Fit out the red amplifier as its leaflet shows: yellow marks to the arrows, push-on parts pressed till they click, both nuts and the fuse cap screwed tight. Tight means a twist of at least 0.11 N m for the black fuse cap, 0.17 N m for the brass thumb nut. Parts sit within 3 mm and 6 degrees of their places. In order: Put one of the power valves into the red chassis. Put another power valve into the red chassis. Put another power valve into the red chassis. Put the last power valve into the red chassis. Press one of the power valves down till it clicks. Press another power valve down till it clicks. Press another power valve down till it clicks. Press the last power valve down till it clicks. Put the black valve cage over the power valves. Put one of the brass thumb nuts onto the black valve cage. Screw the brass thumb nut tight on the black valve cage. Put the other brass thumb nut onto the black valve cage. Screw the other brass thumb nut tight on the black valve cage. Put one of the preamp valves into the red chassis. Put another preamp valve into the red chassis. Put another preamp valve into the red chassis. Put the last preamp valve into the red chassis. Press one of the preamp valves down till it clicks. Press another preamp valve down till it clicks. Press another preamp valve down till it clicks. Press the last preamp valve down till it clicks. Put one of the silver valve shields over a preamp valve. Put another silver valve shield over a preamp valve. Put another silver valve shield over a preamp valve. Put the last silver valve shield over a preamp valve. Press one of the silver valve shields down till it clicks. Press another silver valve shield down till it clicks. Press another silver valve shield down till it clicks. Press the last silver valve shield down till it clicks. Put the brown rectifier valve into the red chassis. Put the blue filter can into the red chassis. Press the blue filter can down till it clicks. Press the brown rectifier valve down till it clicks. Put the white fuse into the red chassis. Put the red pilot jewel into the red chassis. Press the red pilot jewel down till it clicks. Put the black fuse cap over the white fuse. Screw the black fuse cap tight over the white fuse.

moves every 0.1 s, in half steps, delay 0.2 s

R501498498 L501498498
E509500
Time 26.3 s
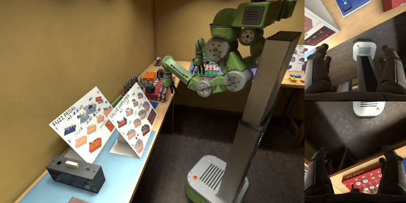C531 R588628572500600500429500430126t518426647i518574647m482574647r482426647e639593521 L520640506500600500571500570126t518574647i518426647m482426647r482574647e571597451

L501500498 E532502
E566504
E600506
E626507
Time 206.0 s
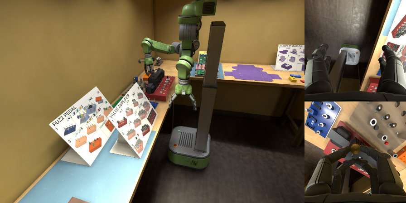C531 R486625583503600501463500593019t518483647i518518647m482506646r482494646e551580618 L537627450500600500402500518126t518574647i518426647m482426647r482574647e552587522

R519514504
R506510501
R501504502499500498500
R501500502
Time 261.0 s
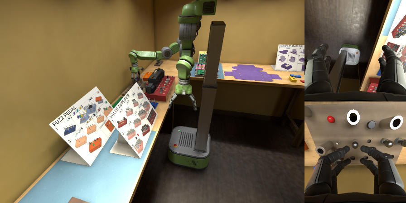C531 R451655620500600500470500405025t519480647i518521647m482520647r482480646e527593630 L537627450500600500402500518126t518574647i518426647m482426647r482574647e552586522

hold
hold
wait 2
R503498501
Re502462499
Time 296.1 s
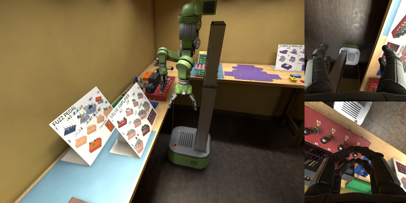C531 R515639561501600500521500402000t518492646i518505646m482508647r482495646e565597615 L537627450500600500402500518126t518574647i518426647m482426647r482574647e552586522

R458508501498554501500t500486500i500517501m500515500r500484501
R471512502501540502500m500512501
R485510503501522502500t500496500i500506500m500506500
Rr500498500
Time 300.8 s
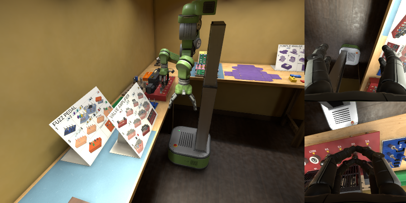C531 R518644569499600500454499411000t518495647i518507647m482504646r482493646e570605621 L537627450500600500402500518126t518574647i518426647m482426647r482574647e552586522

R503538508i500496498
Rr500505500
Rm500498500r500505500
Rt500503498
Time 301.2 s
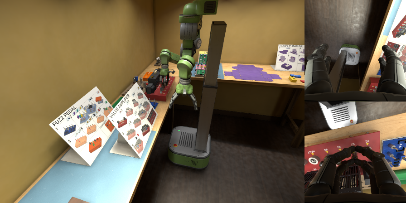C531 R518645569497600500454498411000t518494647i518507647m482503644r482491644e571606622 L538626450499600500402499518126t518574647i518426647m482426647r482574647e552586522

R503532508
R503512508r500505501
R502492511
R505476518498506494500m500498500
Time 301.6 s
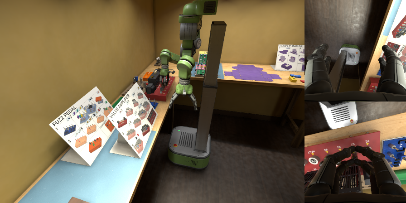C531 R518645569497600500454499411000t518494646i518507646m482504644r482491644e571606622 L538627450499600500402500518126t518574647i518426647m482426647r482574647e552587522

R509466532498512497500
R516476551499520498500
R523494561500524500500
R518514546500518500500
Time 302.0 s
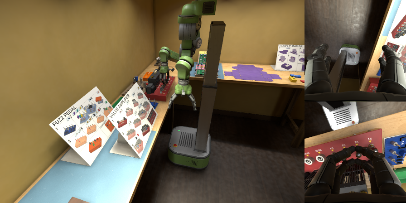C531 R519640574500600500449500414000t518494646i518507646m482505645r482492646e572604623 L537627450500600500402500519126t518574647i518426647m482426647r482574647e552586522

R507528522500510500500
R500534507
R500530500i500497499
R503530501m500497500
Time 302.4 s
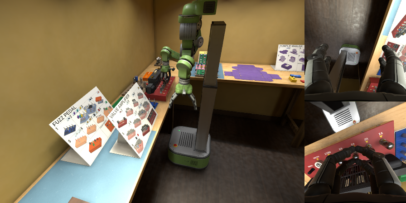C531 R522644582500600499439499421000t518494646i518507646m482505645r482492646e577606629 L537626450500600500402500518126t518574647i518426647m482426647r482574647e552586522

R505538504i500497498m500497500
R503536505
R504536507m500498501
Ri500497499r500509499
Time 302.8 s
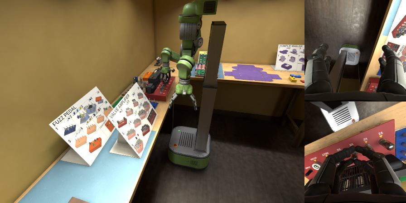C531 R521645581497600500439498421000t518494646i518507646m482503643r482487646e577608629 L538626450499600500402499518126t518574647i518426647m482426647r482574647e552586522

Rm500497502r500510499e510476512
hold
Rr500513497
hold
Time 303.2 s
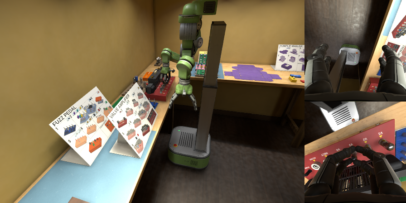C531 R521646581497600500439498421000t518495646i518508646m482501641r482484648e577609629 L537627450500600500402500518126t518574647i518426647m482426647r482574647e552587522

R506536510
R506538510m500498503
hold
hold
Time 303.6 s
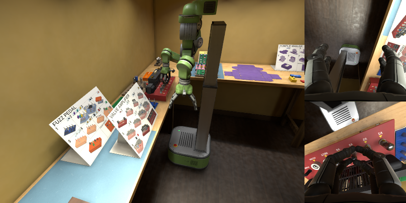C531 R521646581497600500439498421000t518495646i518507646m482501641r482484648e577609629 L538627450500600500402500518126t518574647i518426647m482426647r482574647e552586522

hold
R506520510r500514496
R506500510
R506484513497502492500
R507472519497506495500
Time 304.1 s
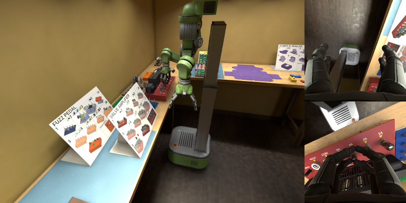C531 R521646581497600500439498421000t518495646i518507646m482501642r482485648e577608629 L538627450500600500402500518126t518574647i518426647m482426647r482574647e552587522

R512470537499514498500t500502499
R520480556500522500500
R519500555500522500500
R513516539500516500500r500507498
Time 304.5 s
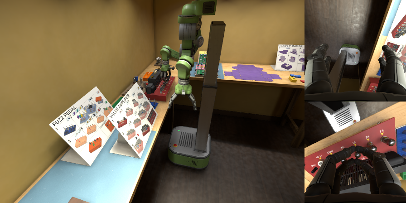C531 R522641585500600500435500424000t518494646i518507646m482504646r482491647e579605631 L537627450500600500402500519126t518574647i518426647m482426647r482574647e552586522

R506526520
R500528507500504500500m500496498r500506498
R498528501r500506497
R503530501
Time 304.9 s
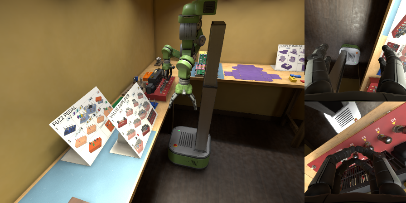C531 R525643594500600499427500432000t518494646i518507646m482504646r482491647e584607636 L537626450500600500402500518126t518574647i518426647m482426647r482574647e552586522

R505536504t500504499
R503536505m500502503r500509497
R502534506m500504504r500510497
Re514470507
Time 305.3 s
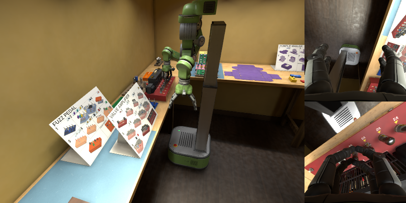C531 R525646593498600500426499433000t518494646i518507646m482497640r482487647e584610636 L537627450500600500402500518126t518574647i518426647m482426647r482574647e552586522

Rt500503498
Rm500505505r500510498e514468510
hold
hold
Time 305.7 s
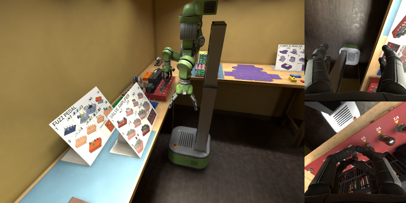C531 R525647593497600501426498433000t518495646i518508646m482496639r482486647e584611636 L538627450499600500402499518126t518574647i518426647m482426647r482574647e552586522

R503510508
R503488508
R499474506497498495500
R497464502t500501498m500503502
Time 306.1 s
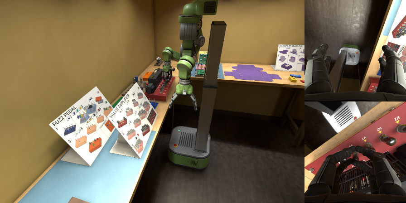C531 R525646593498600501426499433000t518495646i518508646m482497640r482487647e584610636 L538627450499600500402500518126t518574647i518426647m482426647r482574647e552587522

R501470502t500501499
R504484502r500505498
R504494502
hold
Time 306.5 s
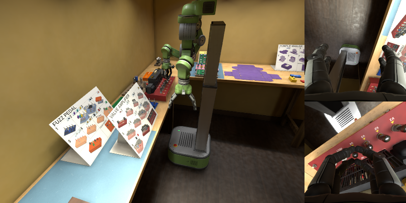C531 R525640594500600500426500432000t518494646i518507646m482504645r482491647e583606635 L537627450500600500402500518126t518574647i518426647m482426647r482574647e552586522

Rt500503499
R501500502
hold
hold
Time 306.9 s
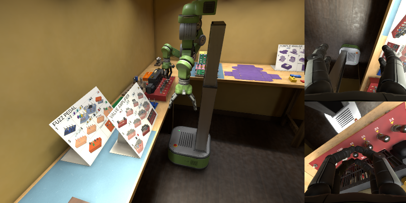C531 R525640594500600500426500432000t518494646i518507646m482504645r482491647e584605635 L537627450500600500402500518126t518574647i518426647m482426647r482574647e552586522

hold
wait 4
R490496511503490505500t500501499i500499499m500500499r500503498
R481492519505478508500t500493500i500506500m500507501r500496499
R473496525509470511500t500485500i500514501m500516501r500488500
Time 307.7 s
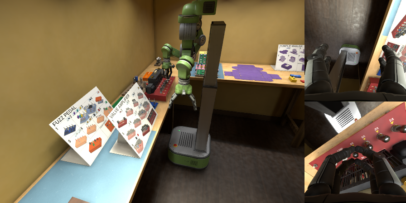C531 R525640594500600500426500432000t518494646i518507646m482504645r482491647e584605635 L537627450500600500402500518126t518574647i518426647m482426647r482574647e552586522

R471504526512466511500t500484501i500515501m500517501r500486501
R478510521509474511500t500490501i500511501m500513501r500489501
R489510512504488507500i500505500r500495500
R498506504501496502500i500501500m500502501r500499500
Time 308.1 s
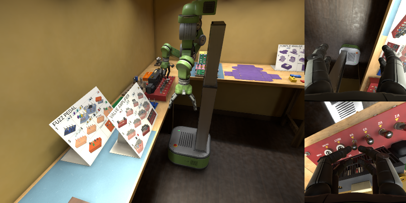C531 R520639598493600505441500419020t518481646i518517647m482516646r482483646e583605635 L537627450500600500402500518126t518574647i518426647m482426647r482574647e552586522

R501502502t500501500
Rm500499500
Ri500499500r500501500
hold
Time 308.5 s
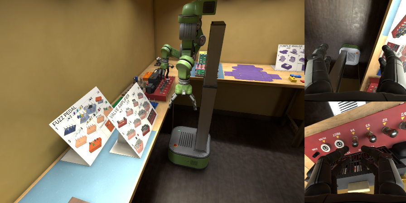C531 R518641599490599507446500416028t518478647i518522647m482522647r482478647e584606635 L537627450500600500402500518126t518574647i518426647m482426647r482574647e552586522

Rt500501500i500499500m500499500r500501500
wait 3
Rt500505500i500495500m500495500r500505500
hold
Rt500505500i500495500m500495500r500505500
Rt500505500i500495500m500495500r500505500
Rt500505500i500495500m500495500r500505500
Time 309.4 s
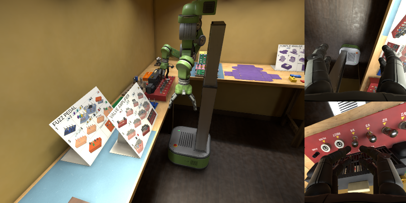C531 R518641599490599507446500416017t518484647i518517647m482517647r482483647e584606635 L537627450500600500402500518126t518574647i518426647m482426647r482574647e552586522

Rt500505500i500495500m500495500r500505500
Rt500505500i500495500m500495500r500506500
Rt500505500i500495500m500495500r500505500
Rt500505500i500495500m500495500r500506500
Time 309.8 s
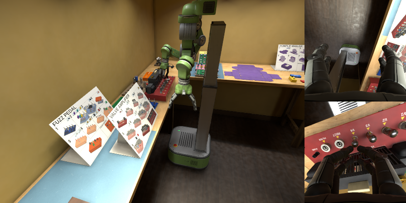C531 R518641599490599507446500416007t518490647i518512647m482512647r482488647e584606635 L537627450500600500402500518126t518574647i518426647m482426647r482574647e552586522

Rt500504500i500494500m500495500r500505500
R501498502497486495500t500502499i500496499m500496499r500504499
R499498498492460484500t500507497i500490496m500491496r500509496
R498506497491454482500t500505498i500493497m500493497r500507497
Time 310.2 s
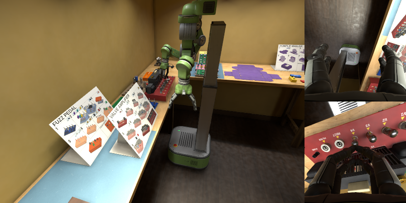C531 R518641599490599506447500415000t518494647i518508648m482507647r482493647e584606635 L537627450500600500402500518126t518574647i518426647m482426647r482574647e552586522

R499520498494472490500
R500528500497488495500m500494498
R501530502
R501526502
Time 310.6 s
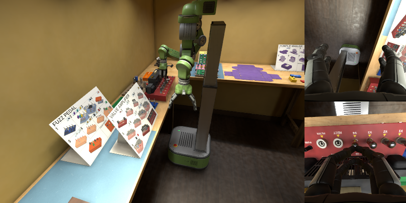C531 R518644598500600500469500405000t518495647i518507647m482506647r482494647e582605634 L537627450500600500402500518126t518574647i518426647m482426647r482574647e552586522

R503536505t500508497i500491497m500491496r500509496
R503540505i500491497
R503540505
hold
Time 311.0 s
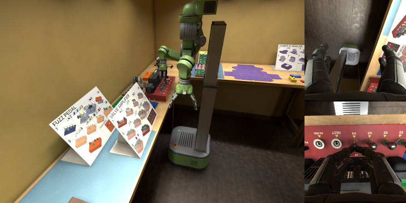C531 R517645598500600499471499404000t519492647i518506646m482506647r482494647e581606634 L538626450499600500402499518126t518574647i518426647m482426647r482574647e552586522

hold
R503520505
R503500505
R503484505
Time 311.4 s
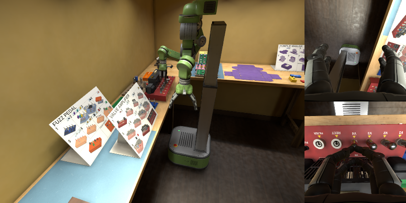C531 R517645598501600499471499404000t518492647i518505645m482506647r482494647e580606634 L538627450499600500402499519126t518574647i518426647m482426647r482574647e552587522

R502472503
R502474503t500508496i500490495m500490495r500510495
Rt500509496i500489495m500489495r500512495
R504498502t500510495i500487494m500487494r500513494
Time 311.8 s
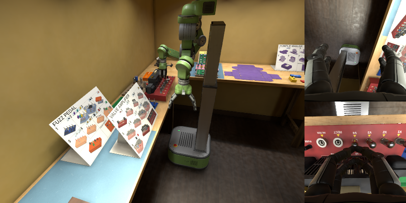C531 R517642598501600500470500405000t519494647i518506647m482506647r482494647e581604634 L537627450500600500402500518126t518574647i518426647m482426647r482574647e552587522

Rt500511494i500486493m500486493r500514493
Rt500512494i500485492m500485492r500515492
Rt500512494i500484492m500484492r500517492
Rt500506498i500493497m500493497r500508497
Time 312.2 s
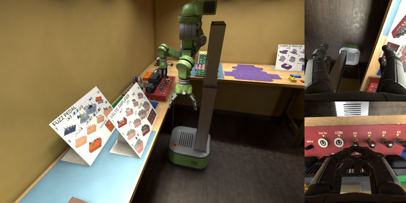C531 R518641598500600500470500405000t519495647i518506646m482506646r482495647e581604634 L537626450500600500402500518126t518574647i518426647m482426647r482574647e552586522

R501500502t500503498i500496498m500496498r500504498
Re507488503
Ri500496498m500496498e504490502
R501500502r500504498
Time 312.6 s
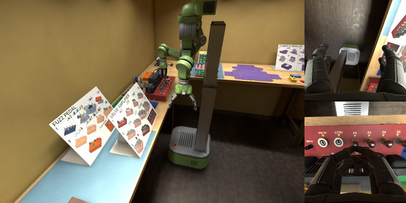C531 R518641598500600500470500405000t519494647i518506646m482507647r482494647e581604634 L537627450500600500402500518126t518574647i518426647m482426647r482574647e552586522

hold
R500492504t500501499i500498499m500498499r500502499
R502476506499502503500t500493500i500507500m500506500r500493500
R497454514t500484500i500516501m500515500r500484500
